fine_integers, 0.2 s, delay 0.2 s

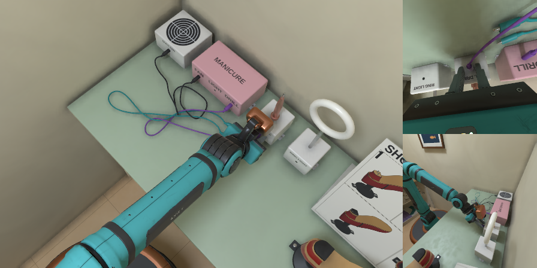R 662 297 900, 68 29 -67, -40 92 0, 26. Camera 369 -20 1844, 14 37 -92, 93 -36 0
66167,29735,90046,-4656,22725,2116,2562

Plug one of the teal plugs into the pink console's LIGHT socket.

63396,29856,92358,-3240,22936,1495,2862
